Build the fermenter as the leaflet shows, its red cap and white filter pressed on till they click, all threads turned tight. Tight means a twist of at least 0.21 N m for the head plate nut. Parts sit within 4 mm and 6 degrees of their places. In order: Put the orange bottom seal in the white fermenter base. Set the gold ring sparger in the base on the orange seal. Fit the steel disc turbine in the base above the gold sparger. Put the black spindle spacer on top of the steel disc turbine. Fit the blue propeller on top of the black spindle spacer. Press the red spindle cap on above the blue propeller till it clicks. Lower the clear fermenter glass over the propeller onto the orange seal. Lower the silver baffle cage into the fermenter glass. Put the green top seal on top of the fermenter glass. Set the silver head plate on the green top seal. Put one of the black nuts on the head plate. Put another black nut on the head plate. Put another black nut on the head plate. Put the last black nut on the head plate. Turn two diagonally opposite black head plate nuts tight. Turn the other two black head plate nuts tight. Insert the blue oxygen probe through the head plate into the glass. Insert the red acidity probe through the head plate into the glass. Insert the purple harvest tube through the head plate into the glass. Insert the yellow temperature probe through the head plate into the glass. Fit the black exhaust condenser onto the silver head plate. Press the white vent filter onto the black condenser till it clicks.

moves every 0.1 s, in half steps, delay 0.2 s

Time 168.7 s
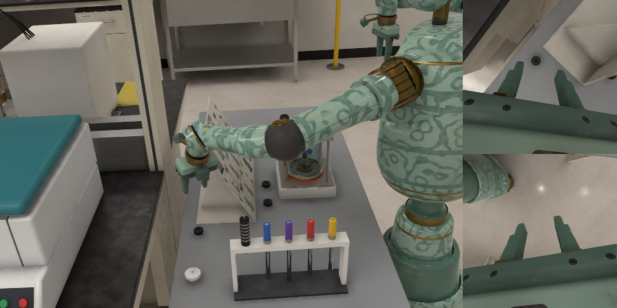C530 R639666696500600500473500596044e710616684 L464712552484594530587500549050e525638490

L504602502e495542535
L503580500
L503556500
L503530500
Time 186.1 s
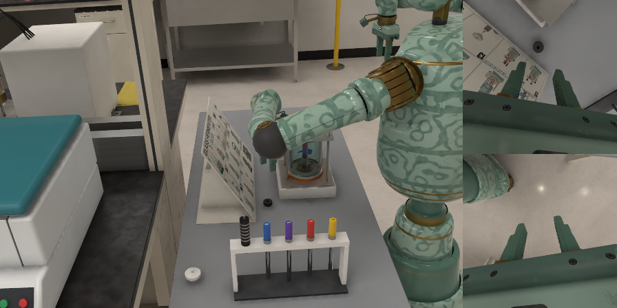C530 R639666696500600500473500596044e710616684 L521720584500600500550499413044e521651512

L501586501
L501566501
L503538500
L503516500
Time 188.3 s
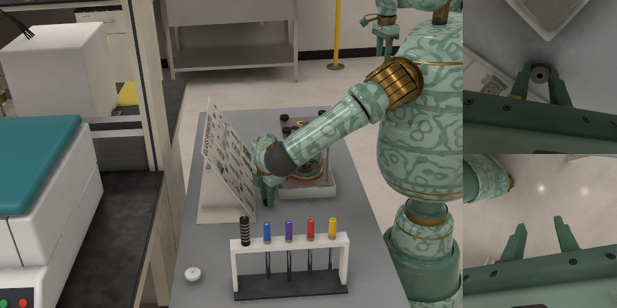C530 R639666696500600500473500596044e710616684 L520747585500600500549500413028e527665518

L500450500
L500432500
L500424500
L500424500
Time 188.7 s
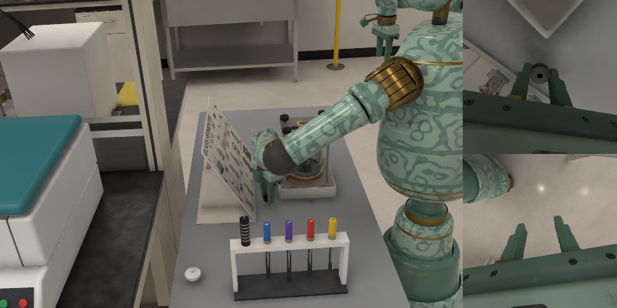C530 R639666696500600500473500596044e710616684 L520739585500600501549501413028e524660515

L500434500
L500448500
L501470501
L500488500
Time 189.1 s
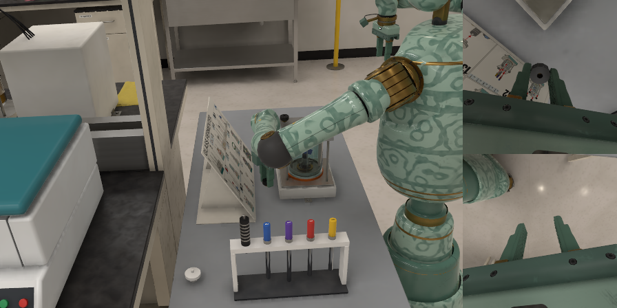C530 R639666696500600500473500596044e710616684 L520722585500600501549500413028e522654513

hold
hold
hold
B500498506
B500494516
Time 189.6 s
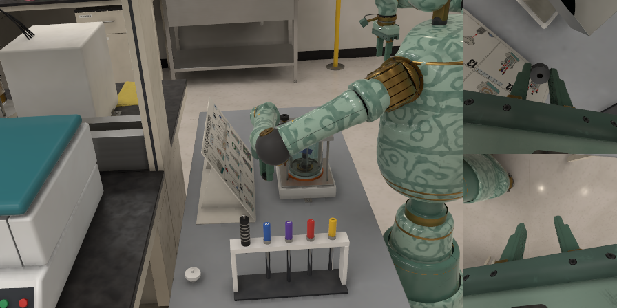C530 R639666696500600500473500596044e710616684 L520721585500600500549500413028e521653513

B500490528
B500487538
B500484548
B500481556
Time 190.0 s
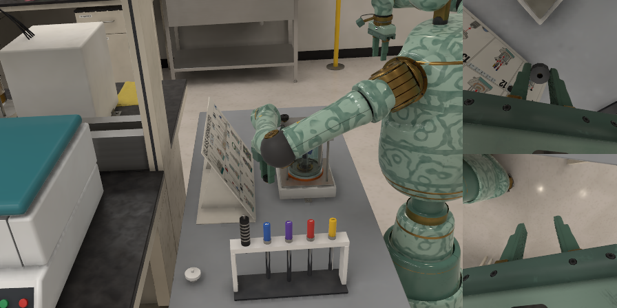C530 R633666698500600500467500594044e703616692 L521721580500600500555500416028e529653506

B501478564
B501476570
B501474573
B501473575
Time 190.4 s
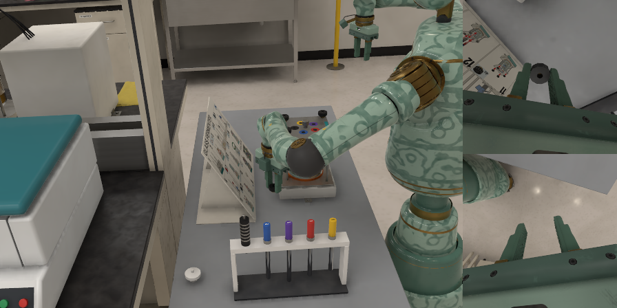C530 R614666700500600500450500587044e683616708 L526721564500600501569500428028e548653492

B501474576
B501475574
B501475571
B501477566
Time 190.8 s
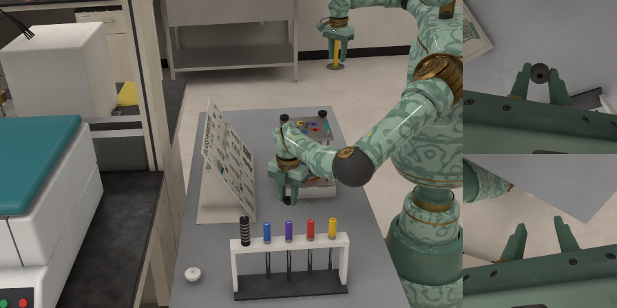C530 R588666698500600500430500571044e655616723 L538721543500600501585500448028e574653481

B501480559
B500482553
B500485543
B500489533
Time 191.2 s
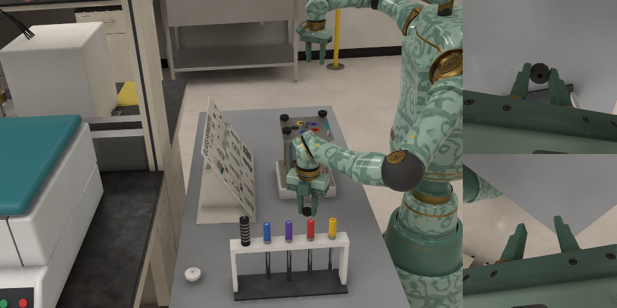C530 R571666693500600500419500558044e631616729 L548721532500600501593500463028e597653476

B500493521
B500496510
hold
hold
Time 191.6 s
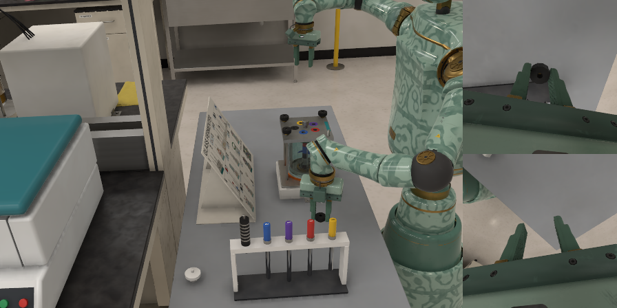C530 R562666689500600500414500550044e621616730 L554721527500600501596500472028e605653476

hold
hold
L504482513
L508462529
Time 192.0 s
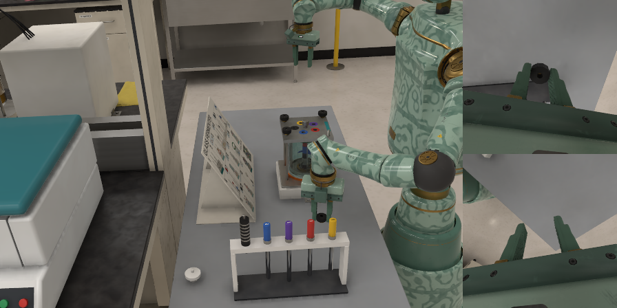C530 R563666689500600500414500550044e621616730 L554721527500600501596500472028e605653476

L513444551
L516432573
L519426584
L520422588
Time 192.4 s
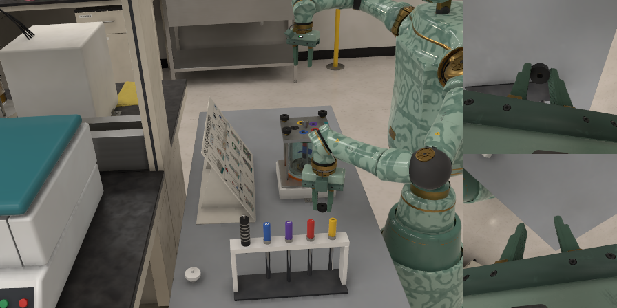C530 R563666689500600500414500550044e621616730 L556712535500600500596500472028e600650479

L521422590
L520426591
L520428594
L522434597
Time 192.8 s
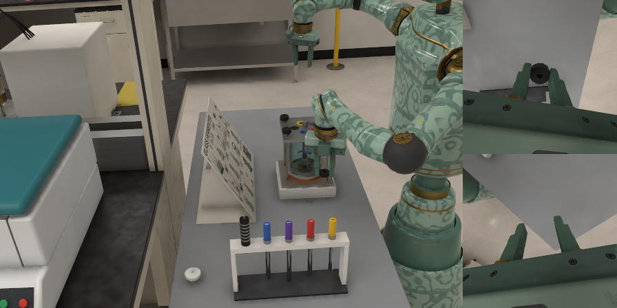C530 R563666689500600500414500550044e621616730 L561694555500600500596500472028e586642489

L524444601
L525456606
L524482604
L522504597e473506591
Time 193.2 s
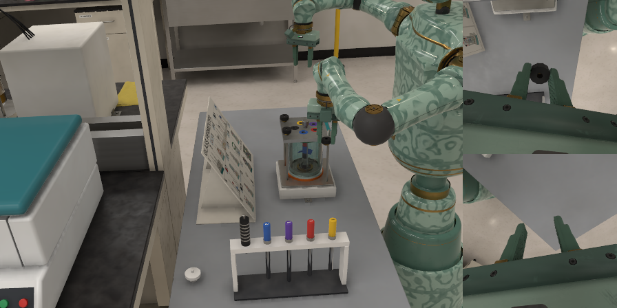C530 R563666689500600500414500550044e621616730 L566681577500600499596500472028e574631508

L516514570
L511516544
L506512519
L501504504
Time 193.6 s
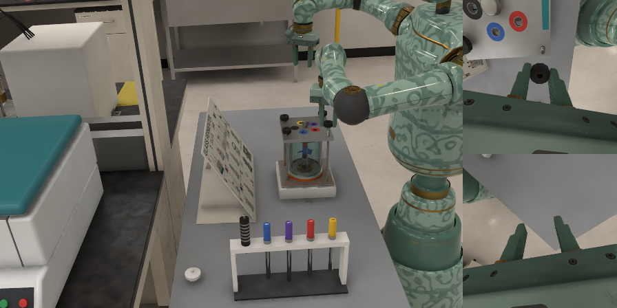C530 R562666690500600500414500550044e621616730 L570682595500600499596499471028e570633524

hold
hold
hold
hold
hold
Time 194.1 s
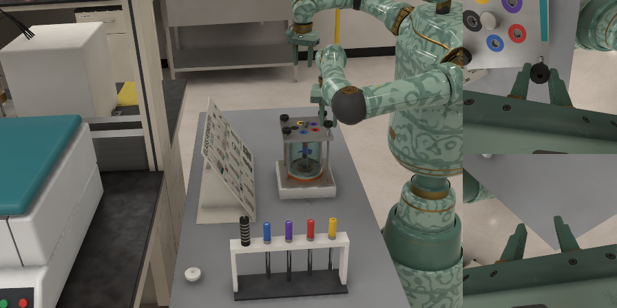C530 R563666689500600500414500550044e621616730 L570683597500600500596500472028e570633524

L504504502
L507510507500498500500
L505510506
L501508501
L501508499
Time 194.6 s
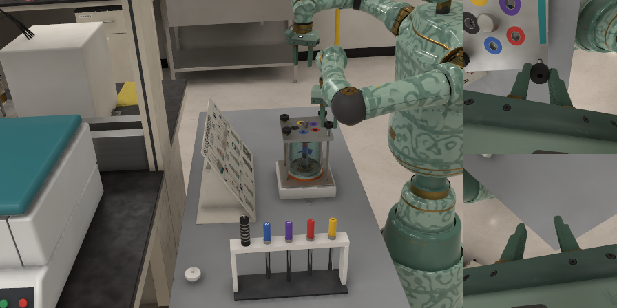C530 R563666689500600500414500550044e621616730 L571685598500600500596500472028e570634525

L501508499
L501510499
L500516500
L501520499
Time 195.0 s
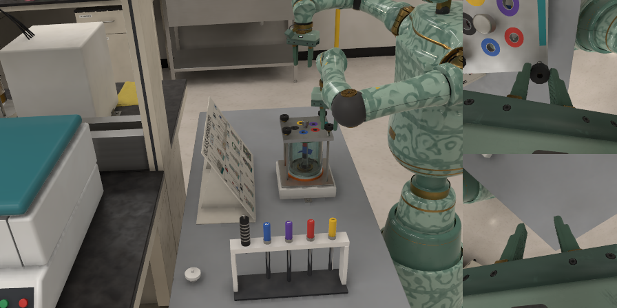C530 R563666689500600500414500550044e621616730 L571687598500600500596500472028e570636525

L501516499
hold
hold
L501500499500500500516
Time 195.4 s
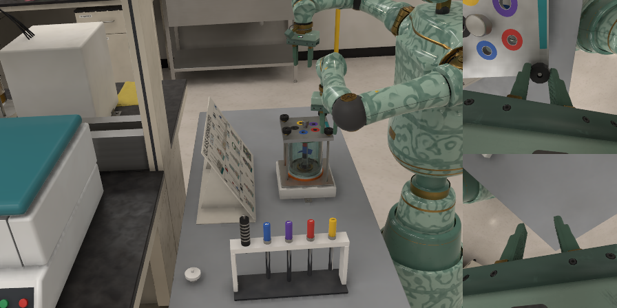C530 R562666689500600500414500550044e621616730 L571690598500600500596500472028e570638525

hold
hold
hold
R500498497500498500500 L501496499
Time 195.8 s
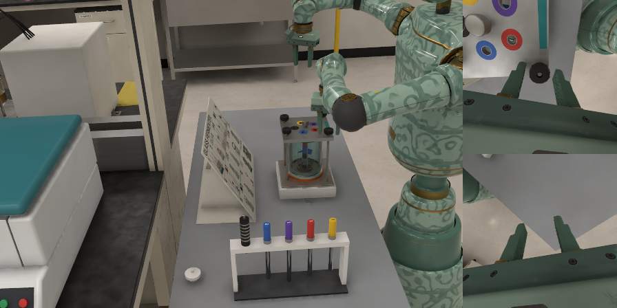C530 R563666689500600500414500550044e621616730 L571690598500600500596500473044e570638525

R495496483500492500500 L501478499
R486494461500484500500 L500460500500494500500
R477502434500470500500 L500456500500472500500
R469512411500460500500 L500462500500450500500e496458498
R462518398500454500500 L500476500500438500500
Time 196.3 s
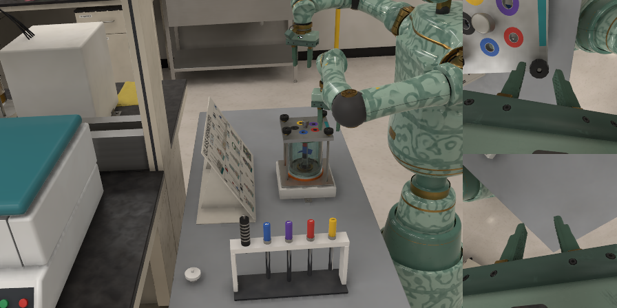C530 R560665684500600500409500542044e614614727 L571684598500600500597500477044e569632525

R461522394499452501500 L500492500500434500500
R462524393499452501500 L501504499500434500500
R461528391499450501500 L501508499500432500500
R462532393499452501500 L501510499501436499500
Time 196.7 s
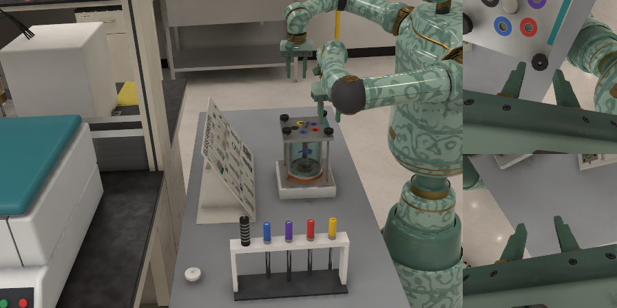C530 R552670661500600501400500508044e595613714 L571680598500600500597500524044e569624525

R464534397499454501500 L500512500501444499500e500496500
R466538406499456501500 L501512499500458500500e500502500
R470540416499462501500 L503508500500472500500
R478532438499472501500 L501504501500486500500
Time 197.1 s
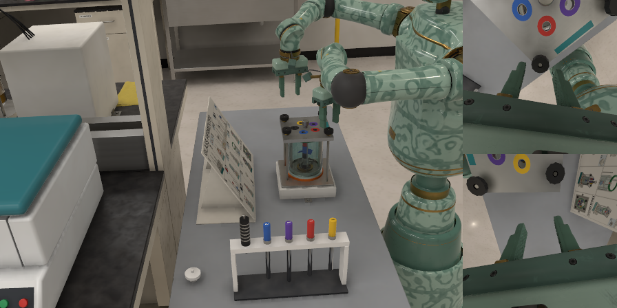C530 R543677638500600501404500472044e580616696 L571683597500600500576500565044e569622525

R486524461499482501500
R492514483
R499502496500498500500
hold
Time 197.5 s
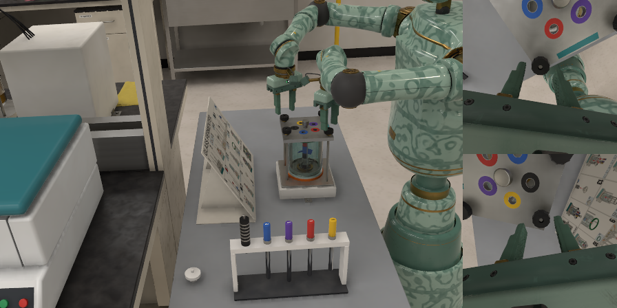C530 R539684626500600500411500454044e575618687 L571684598500600500569500572044e569622525

hold
R501510504 L501510499
R501520507 L503520500501500501500
R501524504 L503522500
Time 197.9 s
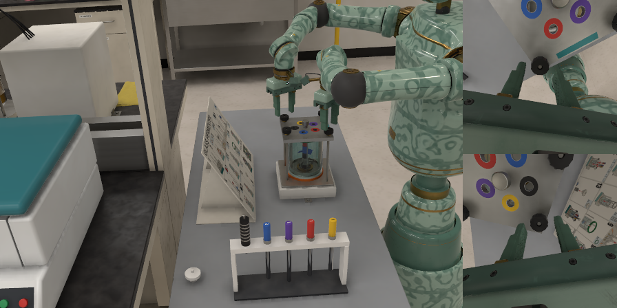C530 R538684626500600500411500454044e575619687 L571684598500600500570500572044e569623525

R501520501 L500520500
R503512500 L500512500
hold
hold
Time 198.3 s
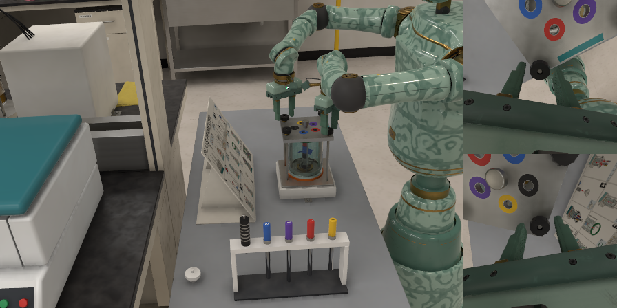C530 R539689627500600500411500454044e575621687 L571689598500600500569500572044e569626525

R500498500
R500498500499500501479 L501500499500500500479
hold
hold
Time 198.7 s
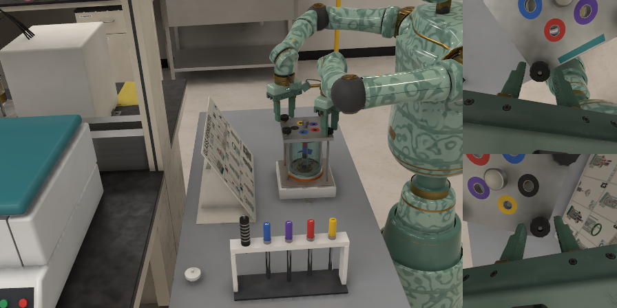C530 R539689627500600500411500454029e575621688 L571689598500600500570500572044e569626525

hold
R500500500500506500492 L500498500500508500500
R500502500500544500500 L500500500500546500492
R500504500500586500500 L500502500500586500500
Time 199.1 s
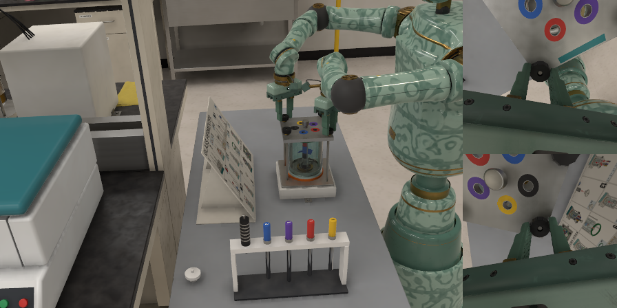C530 R539689627500600500410500456029e575621688 L571689598500600500571500570029e569626525

R500504500500606500500 L501502501500604500500e503542497
R501504499500606500500 L501502501500606500500
R501504499500606500500 L501502501500606500500
R503504500500608500500 L504502502501606501500
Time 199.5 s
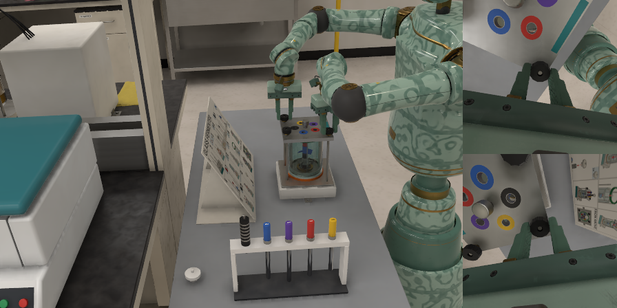C530 R538689627499600500407499536029e576625688 L571689597500600500600500495029e570633524

R503504500499610499500 L504502502501608501500e507542502
R503504500499608499500 L504502502500608500500
R503504500500606500500 L504502502501606501500
R503504497500608500500 L506502500501608501500e511540503
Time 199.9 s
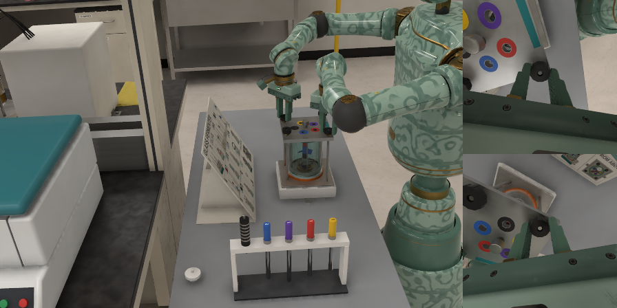C530 R538689627500600500454500589029e576629689 L571689598500600500572500430029e571641525

R503504497499608499500 L506502500500608500500
R503504497499608499500 L507502499500608500500
R503504497500608500500 L507502499500608500500e512542507
R503504497499610501500 L506502497500610500500
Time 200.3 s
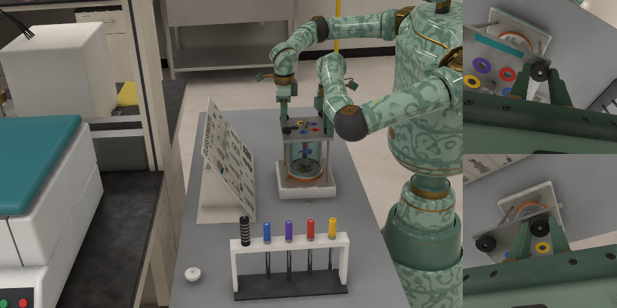C530 R538689628500600501543500590029e576634688 L571690598500600500487500401029e573648526

R503504497499608501500 L506502497500608500500
R503504497500608500500 L507502496500608500500
R502504496497608500500e506538495 L506504495500608500500e508520503
R502504496499608501500e506528497 L506504495500608500500e503508500
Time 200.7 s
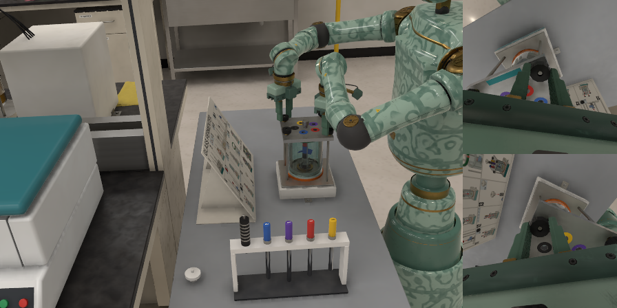C530 R538689628500600501592500539029e577639688 L571690598500600501425500434029e575656528

R502504496500608500500e501508499 L504504493499608501500e500500497
R502504496500600500500 L504504493499598501500
R502504496500562500500 L503502494497562500500
R502504496500522500500
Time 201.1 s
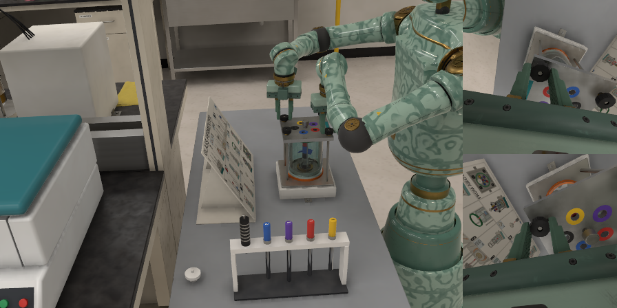C530 R539689628500600500592500461029e577642687 L571690598500600501400500508029e576657528

L502502493500504500500
hold
hold
R502504496500500500513 L502502493497498500513
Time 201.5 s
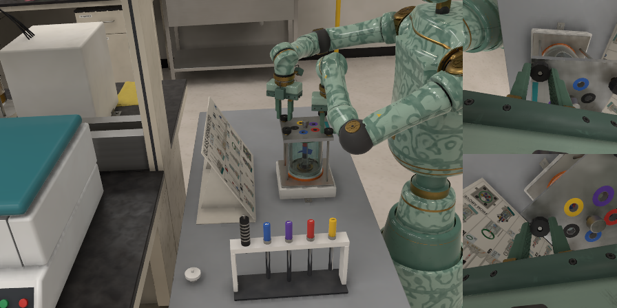C530 R539689628500600500588500452029e578643687 L571690598500600501402500518029e576658528

hold
R500502497
R500498500
R501498501499492501500 L503500503500494500500
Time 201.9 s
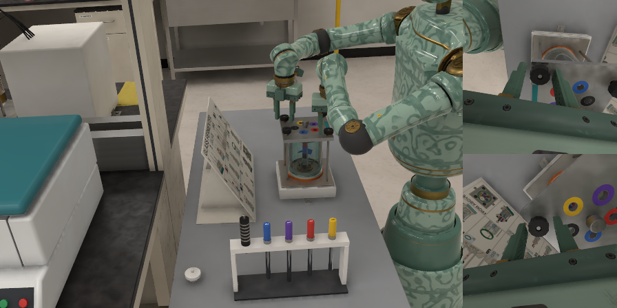C530 R539690627500600501588500452042e578644687 L571690597500600500402500517042e576657528

R501498499499456501500 L501500501500456500500
R501500499500418500500 L500498500500418500500
R500500500501400499500 L501498499500402500500e489470491
R500498500500398500500 L501500499500398500500
